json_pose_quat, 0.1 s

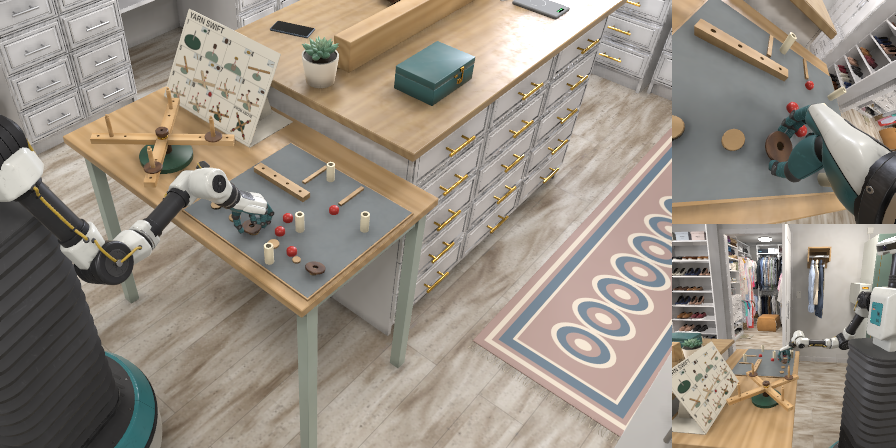R 463 -443 833, 0 0 -100, 82 -57 0, 45, tips 15 16 124, 24 76 126, 6 75 126, -9 40 62, -21 39 56. Base. Camera -628 -1217 2088, 66 32 -69, 45 -89 2
{"arm": {"position": [0.463, -0.443, 0.833], "rotation": [0.001, 0.885, 0.465, 0.000], "gripper": 0.045, "thumb": [0.015, 0.016, 0.124], "index": [0.024, 0.076, 0.126], "middle": [0.006, 0.075, 0.126], "ring": [-0.009, 0.040, 0.062], "little": [-0.021, 0.039, 0.056]}, "base": [0.000, 0.000, 0.000]}

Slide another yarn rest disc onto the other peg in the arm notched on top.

{"arm": {"position": [0.465, -0.438, 0.863], "rotation": [0.001, 0.879, 0.477, 0.000], "gripper": 0.030, "thumb": [0.016, 0.034, 0.121], "index": [0.023, 0.066, 0.124], "middle": [0.006, 0.065, 0.123], "ring": [-0.009, 0.040, 0.059], "little": [-0.021, 0.039, 0.054]}}
